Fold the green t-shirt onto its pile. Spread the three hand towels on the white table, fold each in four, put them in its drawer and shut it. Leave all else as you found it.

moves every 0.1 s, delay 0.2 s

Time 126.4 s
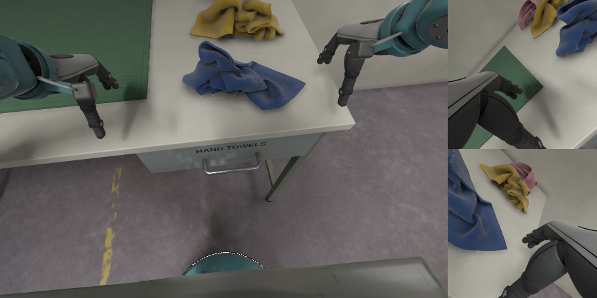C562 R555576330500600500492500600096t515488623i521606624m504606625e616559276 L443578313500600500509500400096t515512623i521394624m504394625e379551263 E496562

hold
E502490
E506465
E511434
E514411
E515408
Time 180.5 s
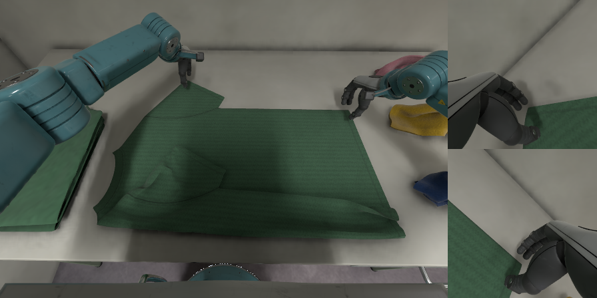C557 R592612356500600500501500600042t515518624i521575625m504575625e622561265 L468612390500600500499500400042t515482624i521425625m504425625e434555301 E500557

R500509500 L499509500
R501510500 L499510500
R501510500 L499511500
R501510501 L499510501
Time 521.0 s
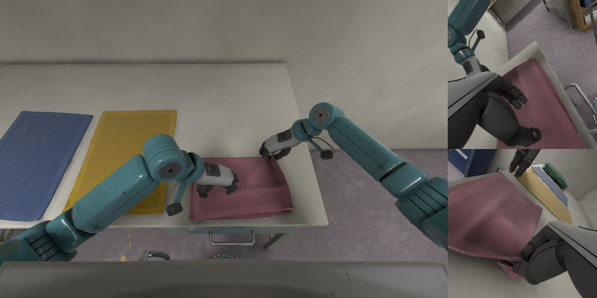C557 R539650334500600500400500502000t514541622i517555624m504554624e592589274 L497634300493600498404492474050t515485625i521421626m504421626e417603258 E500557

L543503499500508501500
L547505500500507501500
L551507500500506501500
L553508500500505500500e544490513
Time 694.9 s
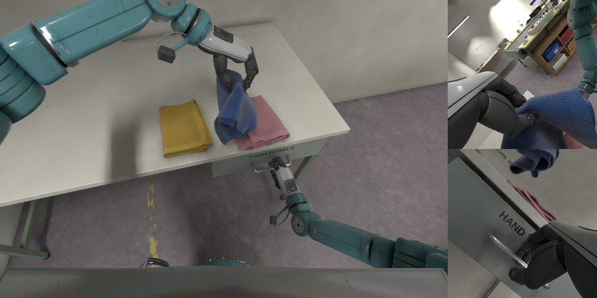C557 R544670337482564574485423562018t516531623i521563625m504566625e587603252 L508582345518598499402518500005t518462623i521441624m504442624e421546303 E500557

Rt499496501i500503501m500499500
Rt500502500i500499500
Rt501511497i500494498m500497499
Rt500501501i500499501m500496501
Rt500504499i500497499m500498500
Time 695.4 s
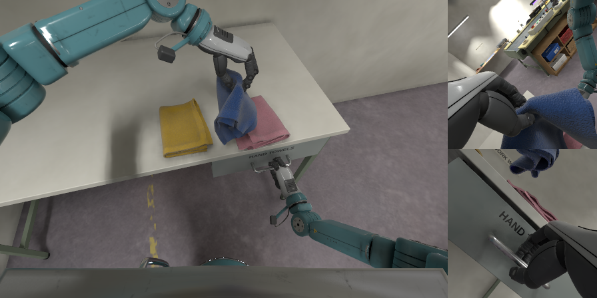C557 R544670337482564574485423562014t516533623i521561625m504564625e587603252 L508582345518598499402518500005t518462623i521441624m504442624e421546303 E500557

Rt501510496i499492497m500497499
Rt501515495i499489496m500495498
Rt501515494i499489496m500495498
Rt503523490i499483493m500493497
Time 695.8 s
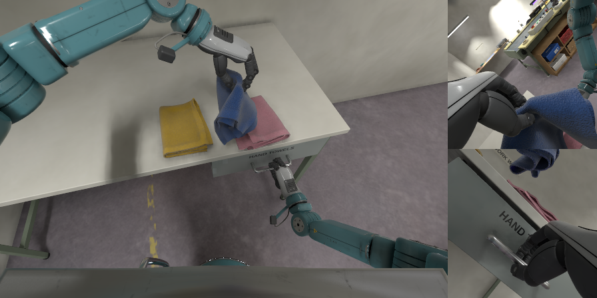C557 R544671337482564574485423563005t516539622i521558624m504560624e587603252 L508582345518598499402518500005t518462623i521441624m504442624e421546303 E500557

Rt503523489m501493497
Rt503524489i500483493m501493497
Rt503523489
Ri501485494
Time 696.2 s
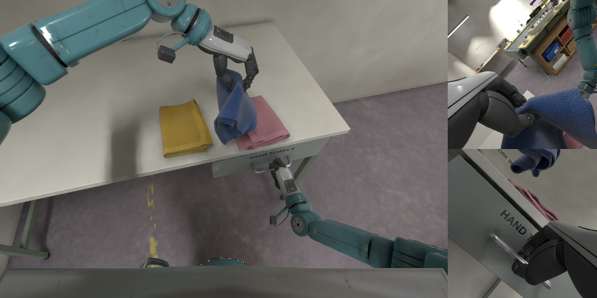C557 R544671336482565574485424563000t516542622i519554623m504555623e586603252 L508582345518598499402518500005t518462623i521441624m504442624e421546303 E500557

Rt502524488m500495498
Ri500484493
hold
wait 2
R502497497
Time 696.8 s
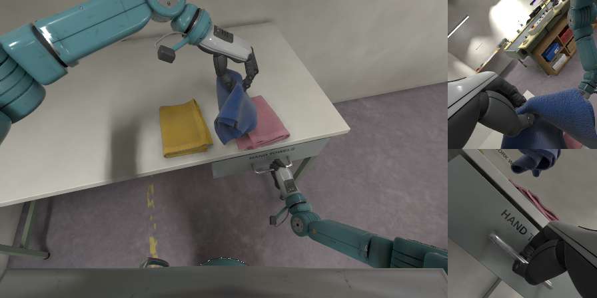C557 R544671336482565574485424563000t515542622i517553623m505554622e586603252 L508582345518598499402518500005t518462623i521441624m504442624e421546303 E500557

R502498494
R503499491t503525488i503484492m500497499
R504499490
R504499488
R504499487t503523489i503483492m500496499
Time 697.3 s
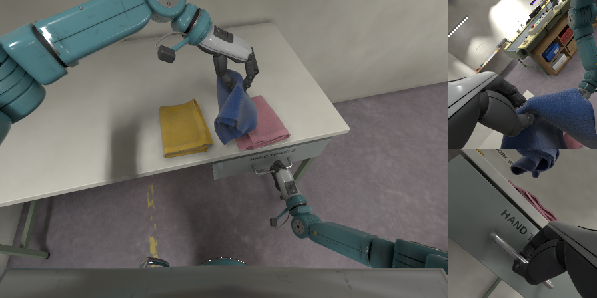C557 R545672335482564574485424563000t515543622i517553623m505553622e587603251 L508582345518598499402518500005t518462623i521441624m504442624e421546303 E500557

R504499486
R504498485
R505498482
R505498480
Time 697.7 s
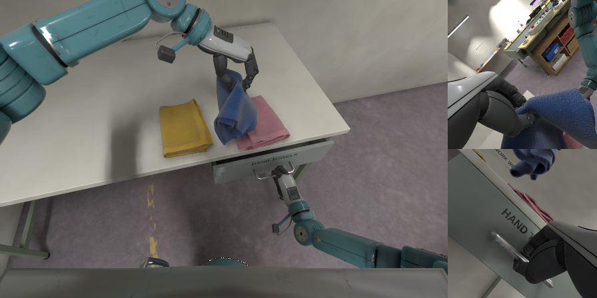C557 R546672331482564574485423563000t515544621i518553623m504552623e589603248 L508582345518598499402518500005t518462623i521441624m504442624e421546303 E500557

R505498477
R506498476
R506498474
R506498473
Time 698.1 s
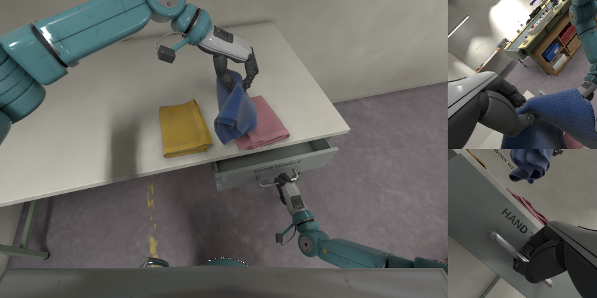C557 R548672322482564574485424563000t515545621i519553624m504552623e593603244 L508582345518598499402518500005t518462623i521441624m504442624e421546303 E500557

R507498471
R507498470
R507498470i500481492
R507498470
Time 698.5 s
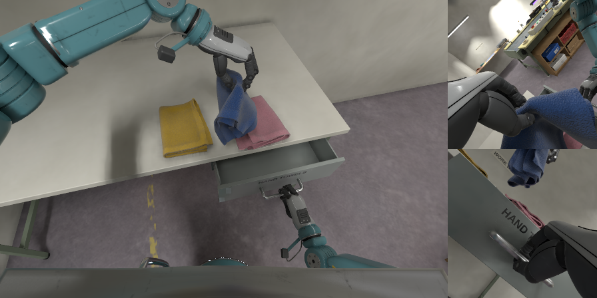C557 R551672312482564574485424563000t515545621i519553624m504552623e597601238 L508582345518598499402518500005t518462623i521441624m504442624e421546303 E500557

R506498470
R506498470t502523488m500496498
R506498470
R506498471
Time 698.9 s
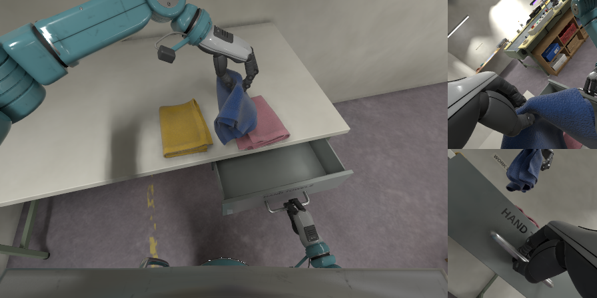C557 R553672300482564574485424563000t516544622i521552624m504552623e600600232 L508582345518598499402518500005t518462623i521441624m504442624e421546303 E500557

R506498472
R505498474
R505498476
R504498477
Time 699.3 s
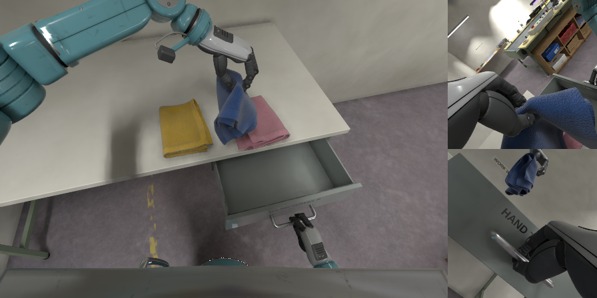C557 R556672290482564574485424563000t515544622i522552624m504551623e603598226 L508582345518598499402518500005t518462623i521441624m504442624e421546303 E500557

R504498479
R503498481m500498499
R503498484
R502498487
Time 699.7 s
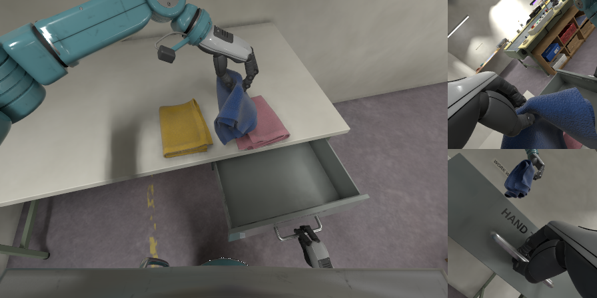C557 R558672280482564574485423563000t515544622i522552624m504551623e604597222 L508582345518598499402518500005t518462623i521441624m504442624e421546303 E500557

hold
hold
R499498498
hold
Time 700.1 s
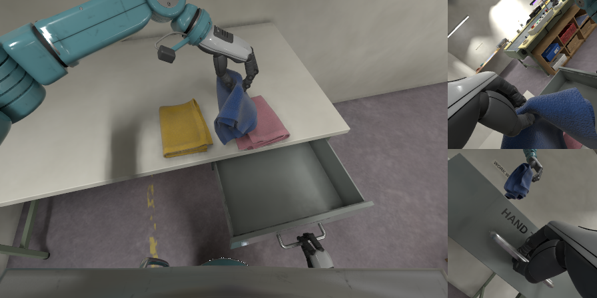C557 R560672275482564574485423563000t515544622i522552624m504551623e604597221 L508582345518598499402518500005t518462623i521441624m504442624e421546303 E500557

Rt502518492i498486493
Rt501506498i499495498m500499500
Rt500499500i501500500m500501500
Ri502501500m500502500
Rt500499500i501502500m500502500
Rm500502500
Ri500501500
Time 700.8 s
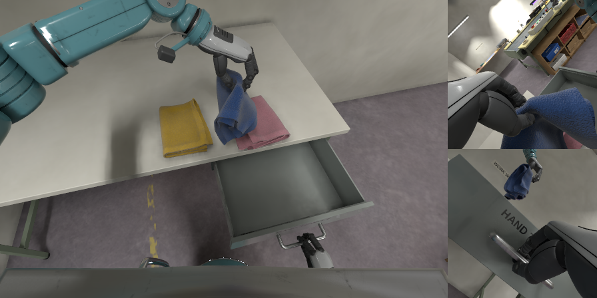C557 R559672275482564575485423562000t515541622i521554625m504553623e604597221 L508582345518598499402518500005t518462623i521441624m504442624e421546303 E500557

Rt501500499m500501500
Rt501499499i500501500m500502500
R500499499t501494500i500505500m500506500
Rt501491501m500506501
Rt500493502i500504501
Rt500494502i500505501m500505502
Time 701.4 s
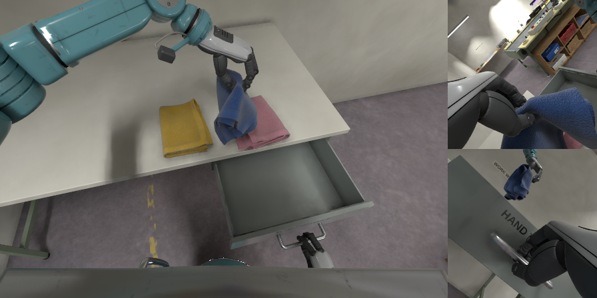C557 R559671275482564574485423562003t515539622i522557625m504557623e604596220 L508582345518598499402518500005t518462623i521441624m504442624e421546303 E500557

hold
hold
Rt500499500
Rt500498500i499502500m500502500
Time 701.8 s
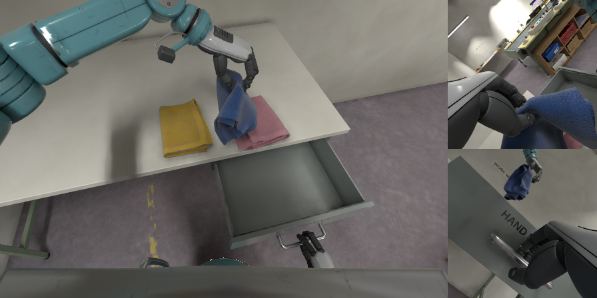C557 R559671274482564574485423562019t515530624i522564626m504564625e604596220 L508582345518598499402518500005t518462623i521441624m504442624e421546303 E500557

R500499500t500497500i499503500m500503500
hold
hold
Rt500498500i500502500m500502500
R500500499t500497500i500503500m500503500
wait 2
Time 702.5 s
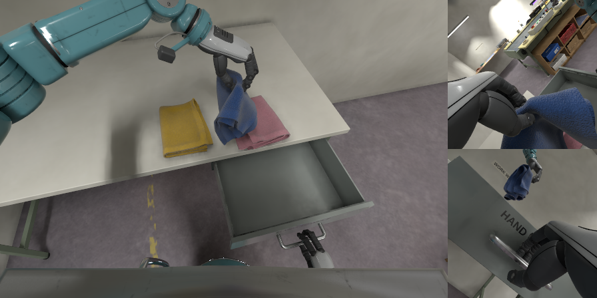C557 R559671274482564574485423562026t515527624i521567626m504567625e605596220 L508582345518598499402518500005t518462623i521441624m504442624e421546303 E500557

Rt500498500i500502500m500502500
Rt500497500i500503500m500502500
R500499500
hold
hold
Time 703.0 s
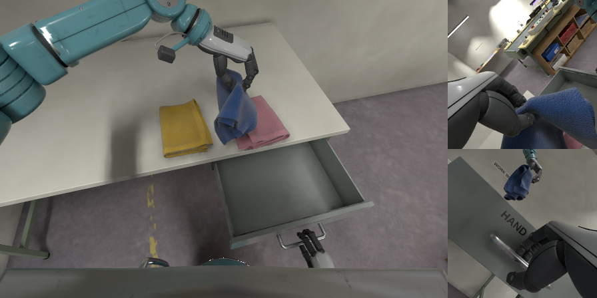C557 R559671274482564574485423562033t515523624i521571626m504571626e605596220 L508582345518598499402518500005t518462623i521441624m504442624e421546303 E500557

hold
R501497494t500499500m500501500 L501500498
R503493487t500498500i500501500m500502500 L503500496500499500500
R505490483 L504500494500498501500
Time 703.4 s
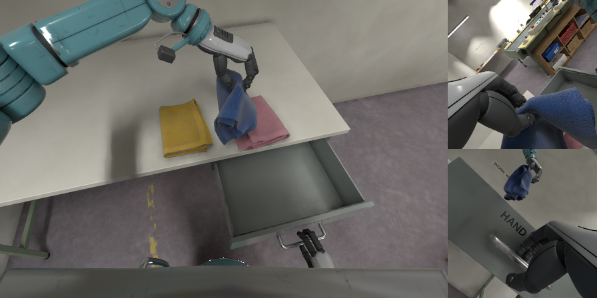C557 R559671274482564574485423562036t515522624i521573626m504572626e605596220 L508582345518598499402518500005t518462623i521441624m504442624e421546303 E500557

R505488483t500498500i500502500m500502500 L505500493
R504485487499500499500 L506499492501498500500
R504482493498500499500t500498500m500502500 L508500490501498500500
R508477499495500499500 L513500486500497500500
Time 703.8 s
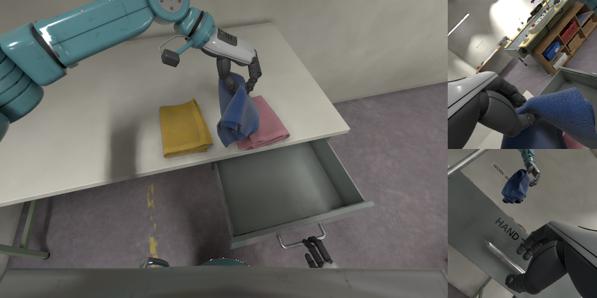C557 R561667268482564574485424563039t515520624i521574626m504574626e608593217 L509583343517599500402517498005t518462623i521441624m504442624e421546303 E500557

R514472504492500498500i500501500 L519500483500497500500
R521466508491500498500 L524500480500497500500
R526462510491500498500t500498500i500502500m500501500 L527502478500496500500
R528460511491499498500 L528502478500496500500e514491504
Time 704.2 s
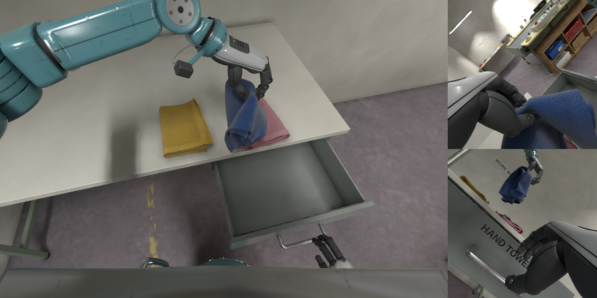C557 R565658267484570569483429568042t515518624i521575626m504576626e618583217 L515583338517598501402517494005t518462623i521441624m504442624e421545303 E500557

R529461511491499498500i500502499m500502499 L528502478500496500500
R528464512491500498500 L527502480500497500500
R526468513492500498500t501498500i500502500m500502500 L525503481500497500500
R524470516493500498500 L524503483500497499500
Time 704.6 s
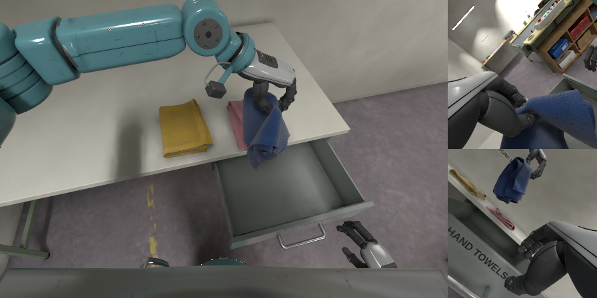C557 R578640271486581557480441579045t514517624i521577625m504577625e631561224 L528584328517599502402517488006t518462623i521441624m504442624e426542304 E500557

R524471520494500498500 L523505484500497499500
R525472523494500499500t500499500 L523506484500498500500
R525472526494500499500t500499500i500501500m501501500 L523506484500498500500
R524473527494500498500t500499500 L523507486500497500500
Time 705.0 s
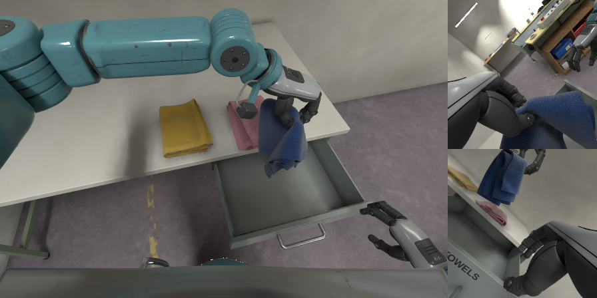C557 R587629277488587549479450584048t515515624i521579626m504579625e636538232 L537585321517598503403518484006t517462623i521441624m504442624e434541305 E500557

R522475528494500498500t500498500i500502500m500502500 L522507487500497500500i499519492e521500500
R519478526493501498500i500501500 L520507488500497500500e519499499
R517480524493501498500t500498500i500501500m500502500 L517506489
R514483519494500499500i500501500 L514505491500498500500
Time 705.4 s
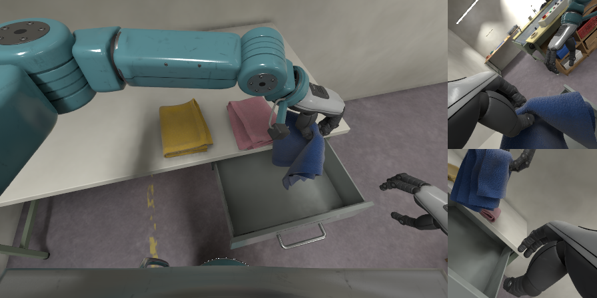C557 R598616289491592539478460589051t515514624i521580626m504580625e633518238 L548588314517599503403517480006t517462623i521441624m504442624e443542305 E500557

R511487514495500499500 L510504493500497500500
R507493508497500499500 L506501496
R503497504 L502500498
hold
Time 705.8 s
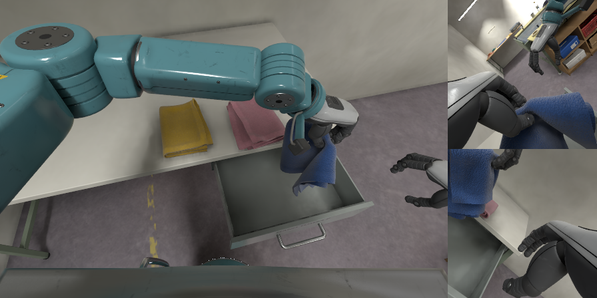C557 R603611296492595531478468592054t515513624i521581626m504581625e629507240 L553591312517599504404517477006t517462623i521442624m504442624e449543305 E500557

R500500500
hold
hold
hold
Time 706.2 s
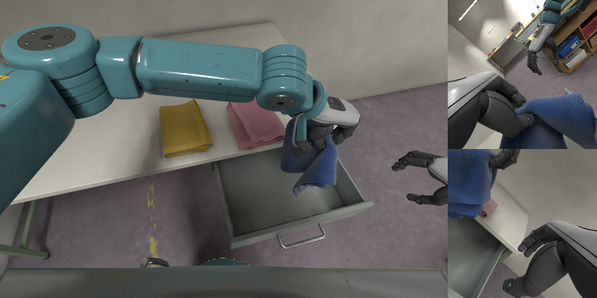C557 R604610297493595530477469592054t515512624i521581626m504581625e629506240 L553591311517599504404517477006t517462623i521442624m504442624e449543305 E500557

R499501500
hold
hold
hold
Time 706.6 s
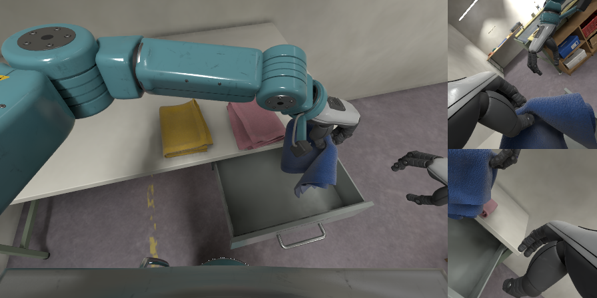C557 R604610297493595531477469592054t515512624i521581626m504581625e629506240 L553591311517598504404517477006t517462623i521442624m504442624e449543305 E500557

hold
hold
hold
hold
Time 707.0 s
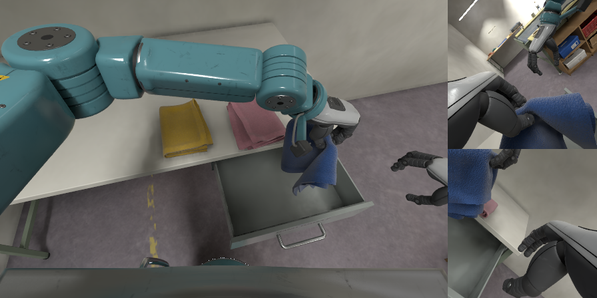C557 R604610297493595530477469592054t515512624i521581626m504581625e629506240 L553591311517598504404517477006t517462623i521442624m504442624e449543305 E500557

hold
hold
hold
hold
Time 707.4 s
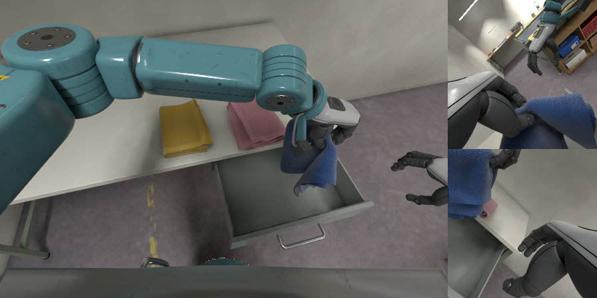C557 R604610297493595531477469592054t515512624i521581626m504581625e629506240 L553591311517598504404517477006t517462623i521442624m504442624e449543305 E500557

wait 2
R500501500e501502496 L500501500
R500506500499500500500e503510487 L500506501e500518500
R500514500e504519483 L500514501e500536500
R500521500e504527485 L500522501e500546501
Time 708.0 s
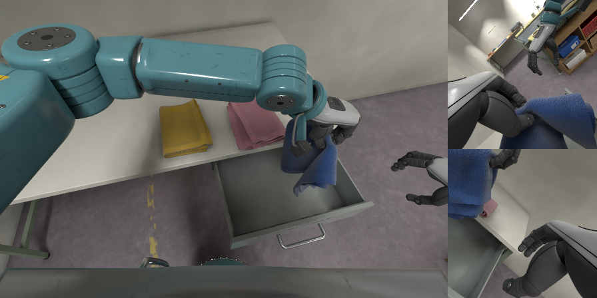C557 R604610297493595530477469592054t515512624i521581626m504581625e629506239 L553591311517598504404517477006t517462623i521442624m504442624e449543305 E500557

R500527500e504531489 L500527501e501548501
R500527500e503530494 L500527500500500500500e502546501
R500525500e501526497 L500524500e502541501
R500522500e500523499 L500522500e502537502
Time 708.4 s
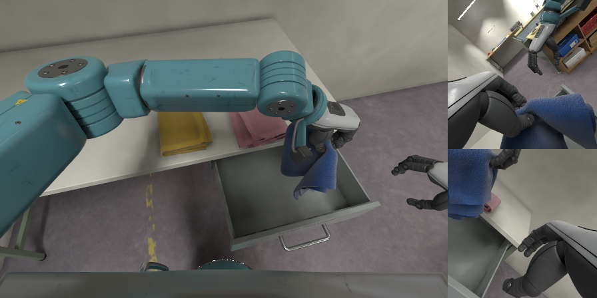C557 R604612294493595530477470593054t515512624i521581626m504581625e631510230 L553592309517599504404517477006t517462623i521442624m504442624e449553302 E500557

R500521500e499521500 L500521500e502535502
R500521500e499521500 L500521500e503536501
R500520500e499520499 L500520500e504536501
R500515500e497515498 L500514499e505534502
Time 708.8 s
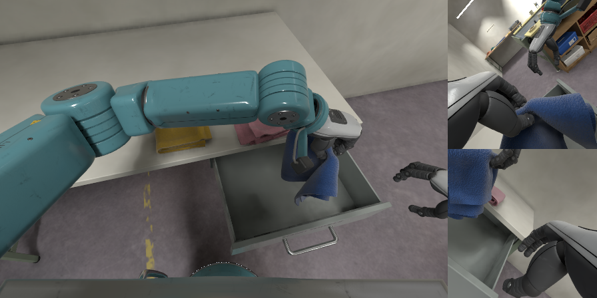C557 R604612291493595530477470592054t515512624i521581626m504581625e631511226 L553593305517598504404517477006t517462623i521442624m504442624e450560299 E500557

R500507500e497508497 L500507499e505525500
Re498503497 L500501499501500500500e504513499
hold
R500501499 Lm501509496
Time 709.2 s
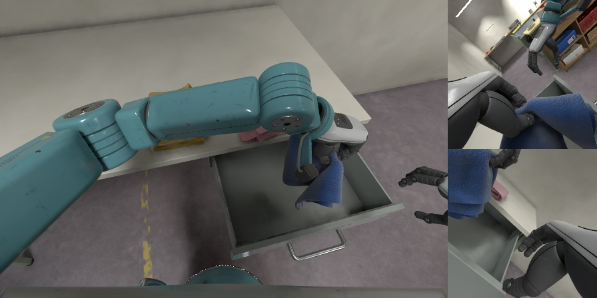C557 R604610287493595530477470593054t515512624i521581626m504581625e630508221 L553590301517599503404517477006t517462623i521442624m504442624e452566296 E500557

hold
hold
hold
hold
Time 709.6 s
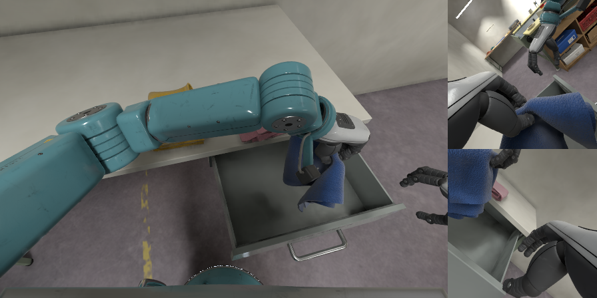C557 R604610287493595530477469592054t515512624i521581626m504581625e630508221 L553590301517598504404518477006t517462623i521442624m504442624e452567296 E500557

hold
hold
hold
hold
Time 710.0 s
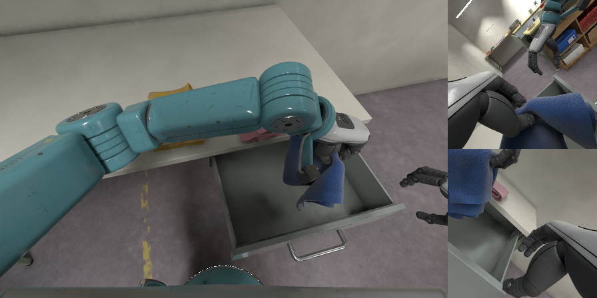C557 R604610287493595530477469592054t515512624i521581626m504581625e630508221 L553590301517598504404517477006t517462623i521442624m504442624e452567296 E500557

hold
hold
hold
hold
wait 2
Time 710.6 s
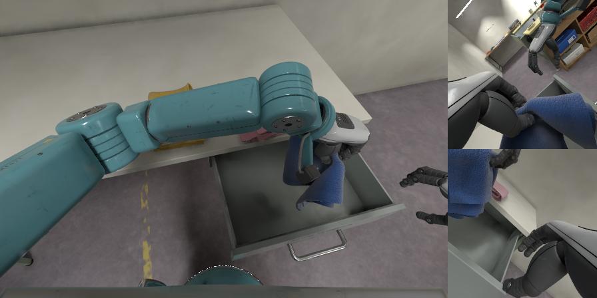C557 R604610287493595530477469592054t515512624i521581626m504581625e630508221 L553590301517598504404517477006t517462623i521442624m504442624e452567296 E500557

hold
hold
hold
hold
